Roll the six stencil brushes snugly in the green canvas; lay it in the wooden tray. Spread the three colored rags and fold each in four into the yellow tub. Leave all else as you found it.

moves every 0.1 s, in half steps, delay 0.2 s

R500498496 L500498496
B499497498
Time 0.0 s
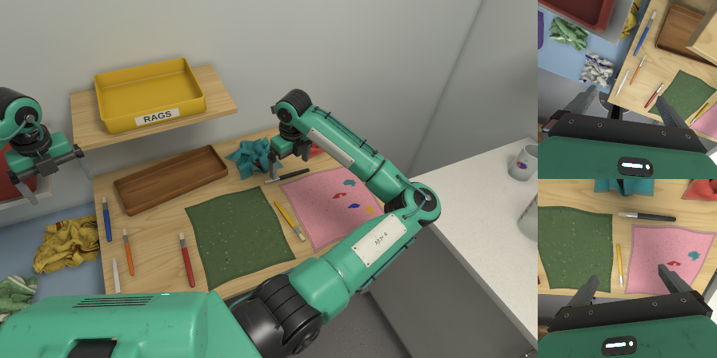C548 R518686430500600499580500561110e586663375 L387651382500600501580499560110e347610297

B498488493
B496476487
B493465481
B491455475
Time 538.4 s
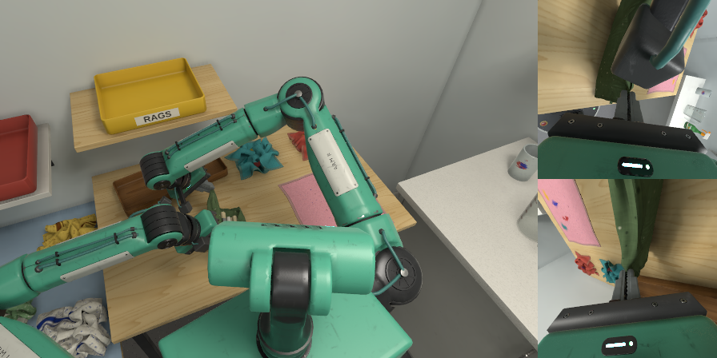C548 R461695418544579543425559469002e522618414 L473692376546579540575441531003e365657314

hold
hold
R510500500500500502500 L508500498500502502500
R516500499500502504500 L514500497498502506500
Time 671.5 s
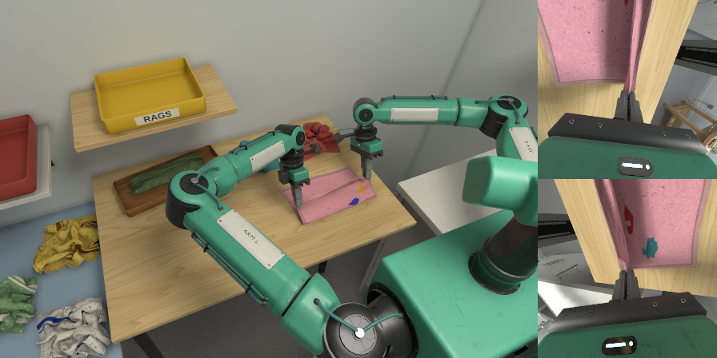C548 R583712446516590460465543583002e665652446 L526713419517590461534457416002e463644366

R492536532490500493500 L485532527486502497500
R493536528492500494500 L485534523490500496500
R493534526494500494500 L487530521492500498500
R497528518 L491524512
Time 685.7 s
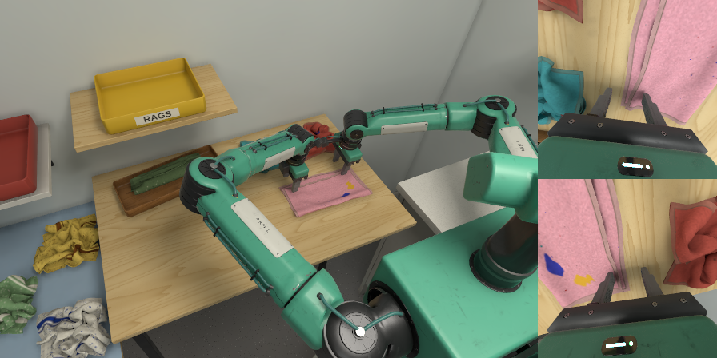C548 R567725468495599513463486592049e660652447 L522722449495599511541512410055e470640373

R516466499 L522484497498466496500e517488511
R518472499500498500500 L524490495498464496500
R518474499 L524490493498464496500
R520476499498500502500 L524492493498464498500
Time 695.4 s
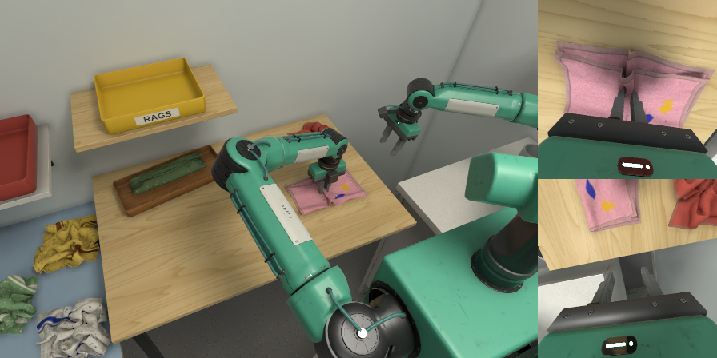C548 R602699465484599503462491592049e699645435 L550727444500600500593500536011e486637384

hold
hold
hold
hold
L498502496
hold
hold
L500504496
hold
hold
hold
hold
hold
L498502498
hold
hold
L500504496
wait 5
L498502496
hold
hold
L500502498500500500495
hold
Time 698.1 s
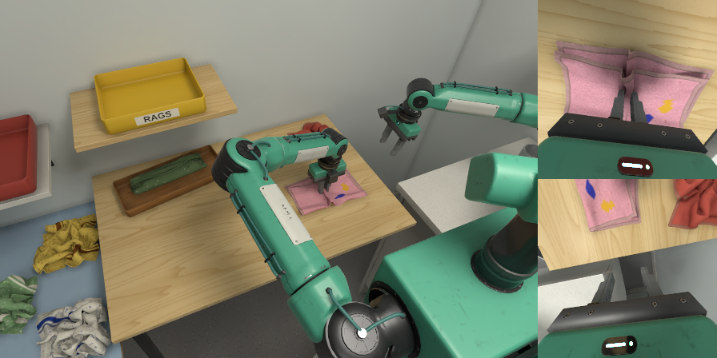C548 R602699465484599503462491592049e699645435 L550727444500600500593500536011e486637384

hold
hold
L498502496500500500496
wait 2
L498490498
L498478496
L500464498
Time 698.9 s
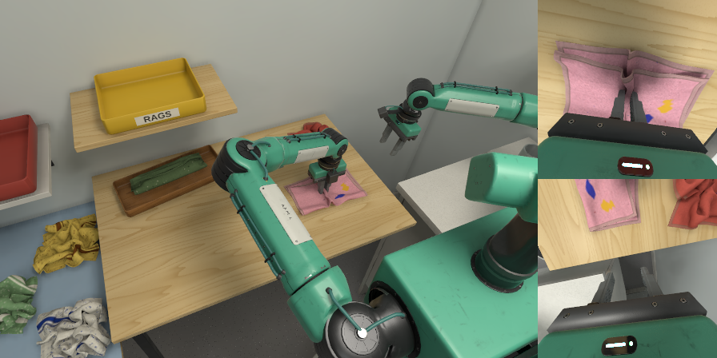C548 R602699465484599503462491592049e699645435 L550727444500600500593500536010e486637384

L500452498
L500448498
L500450496e500476492
L498450496e500474492
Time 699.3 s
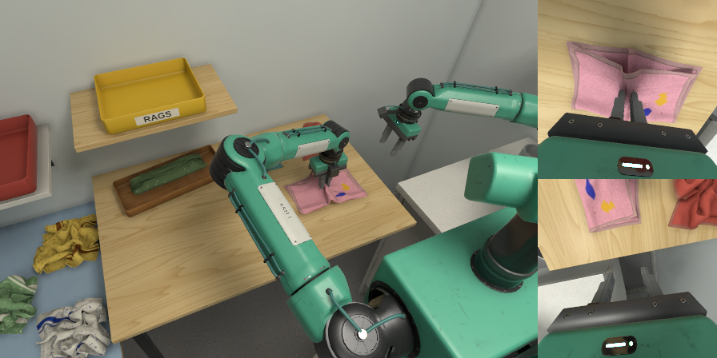C548 R602699465484599503462491592049e699645435 L550719444500600500593500536010e486634383

L498448498e500478492
L500448498500502500500e502480494
L500450498e502480494
L500450498e502480494
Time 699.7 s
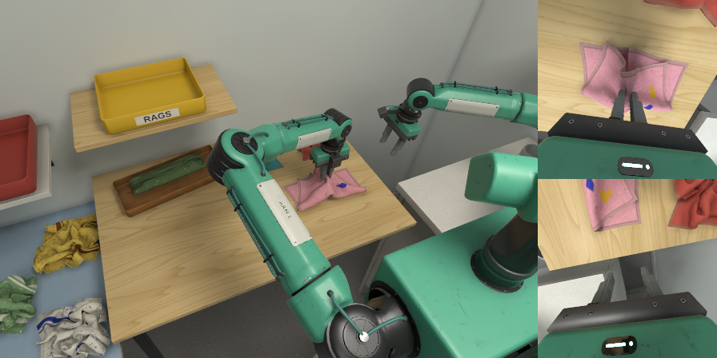C548 R602699465484599503462491592049e699644435 L549708444500600500593500536010e485628381

L500450498e502484494
L498452498e502484494
L498456498e502484494
L498466496e502488496
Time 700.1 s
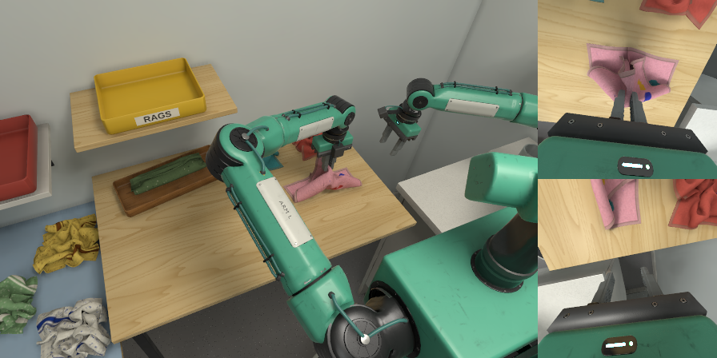C548 R602699465484599503462491592049e699644435 L550698444500600500594500535010e485623379

L500476496
L500486498
hold
hold
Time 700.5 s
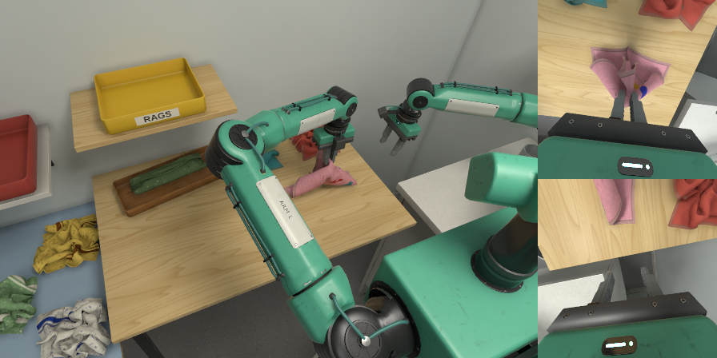C548 R602699465484599503462491592049e699644435 L550691444500600500594500535010e485619378

hold
hold
hold
hold
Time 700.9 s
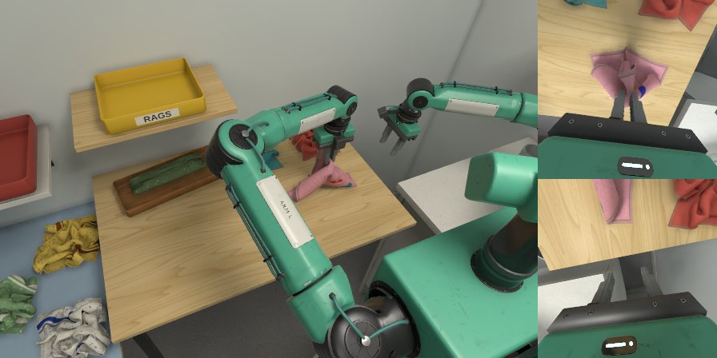C548 R602699465484599503462491592049e699644435 L550691444500600500594500535010e486619378

hold
hold
hold
hold
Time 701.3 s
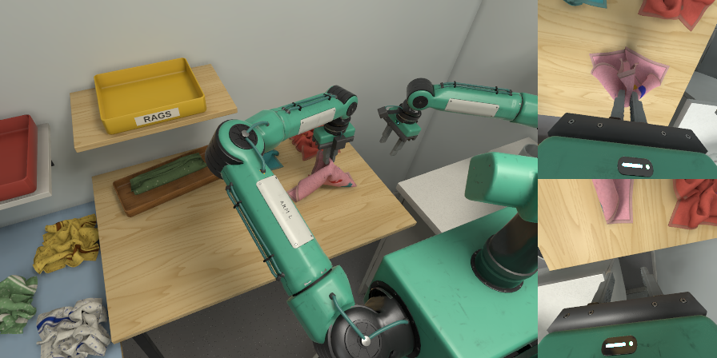C548 R602699465484599503462491592049e699644435 L550691444500600500594500535010e486619378

L503506486
L509516474
L514526461500500498500
L518532455
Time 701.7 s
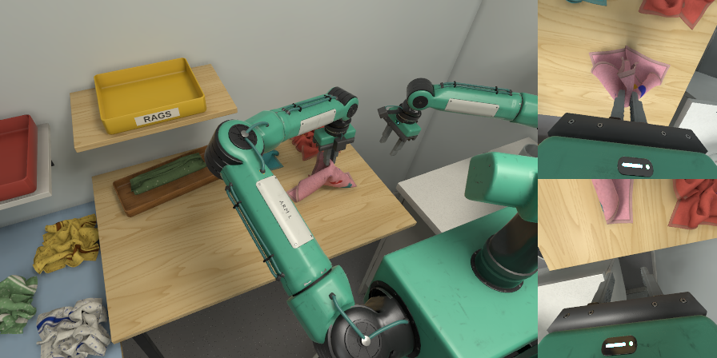C548 R602699465484599503462491592049e699644435 L550693442500600500594500535010e485619378

L518538453
L518540455
L516542457
L516546457
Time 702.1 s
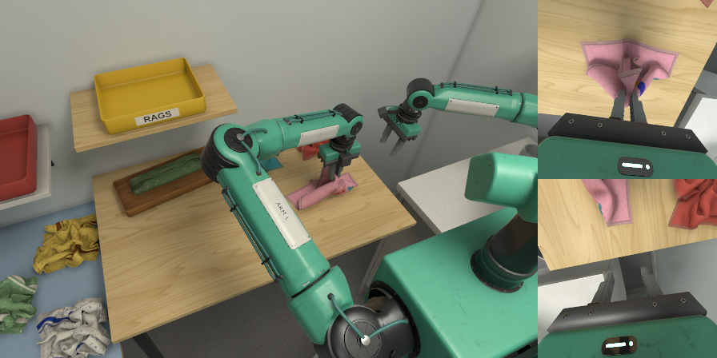C548 R602699465484599503462491592049e699644435 L554700433500600500594500535010e483621377

L514546459e504514504
L512546463
L511544469
L511542475
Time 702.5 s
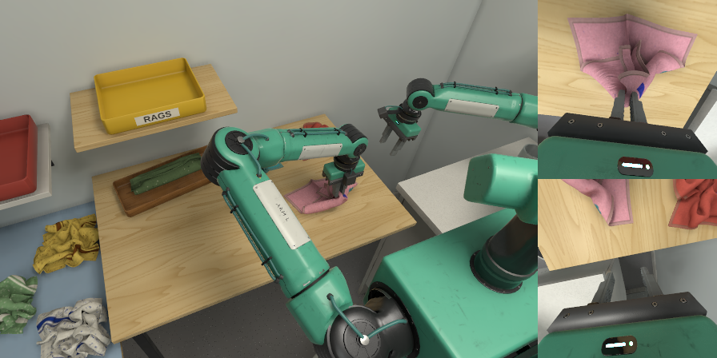C548 R602699465484599503462491592049e699645435 L558711425500600500593500536010e483624378

L507536480
L503526486
L502512492
hold
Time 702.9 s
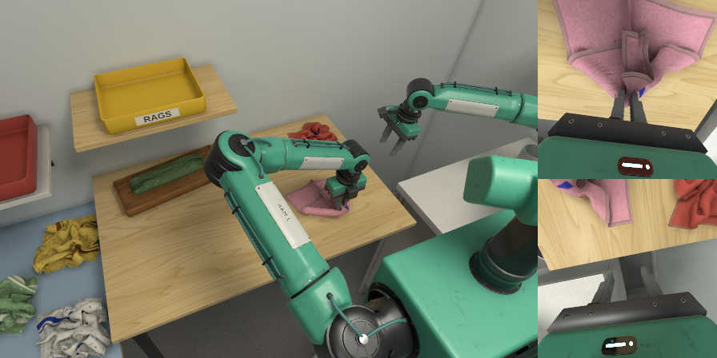C548 R602699465484599503462491592049e699645435 L560719420501600500594500535010e484628379

hold
hold
L498498498500498500539
hold
hold
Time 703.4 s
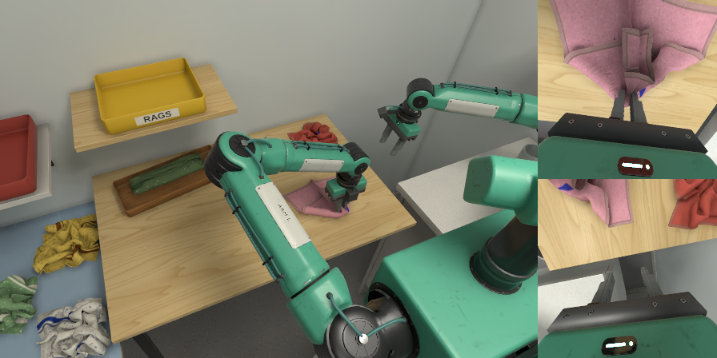C548 R602699465484599503462491592049e699645435 L560720420501600500593499536010e484629380

hold
hold
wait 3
R494500494 L496476498500504500500
R490502493500500498500 L492454498500508500500e495476486
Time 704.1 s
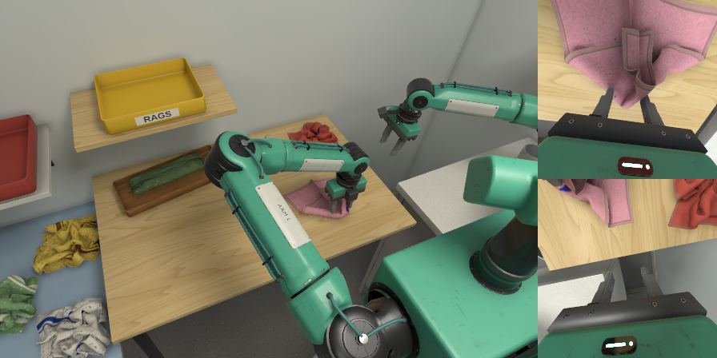C548 R602699465484599503462491592049e699645435 L560720420501600500593500536049e484629380

R484504491500500496500 L488444501502514500500
R481504489500500496500 L482448503502520502500
R479506489500500496500 L476462505500526502500
R480506491500500496500 L474476507498534500500
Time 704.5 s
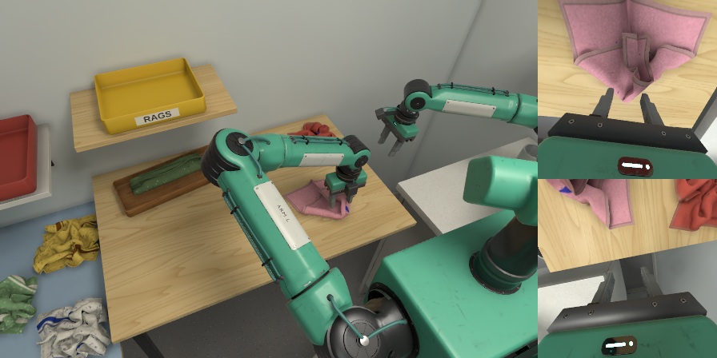C548 R600700464485599503462492592049e697645436 L558713420501600500595499531049e482624377

R480504491 L470484507500538500500
R478504491500500496500 L466486510500536500500
R477504489 L462486510500536500500
R477504489500500496500 L461488512500536500500e477508485
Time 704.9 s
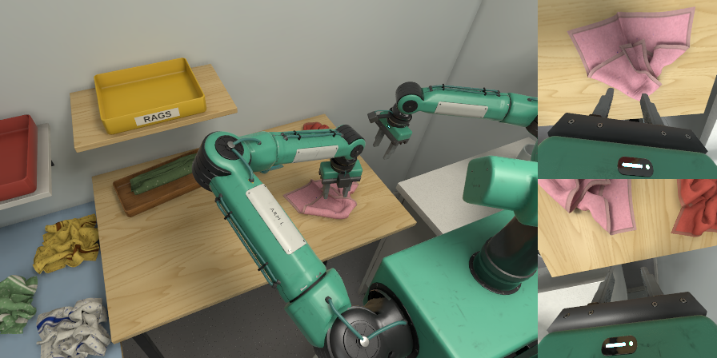C548 R596702463488599502462493592049e693645438 L553707422500600500600500507049e478624374

R478502491 L461490512500538500500e481508487
R480502491500500496500 L461490514500538500500e479510487
R480504491 L461494514500536500500e481514489
R478504491500500498500 L463494516500536500500e484514491
